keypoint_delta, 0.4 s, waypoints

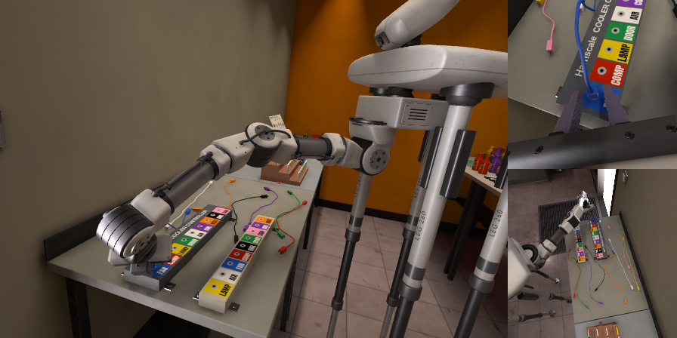R -207 390 539, -9 73 68, 98 -4 17, 32. Base. Camera 449, 2 27 96, 100 -8 0

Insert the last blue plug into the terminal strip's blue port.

R519446464501503498500498502 B500500500
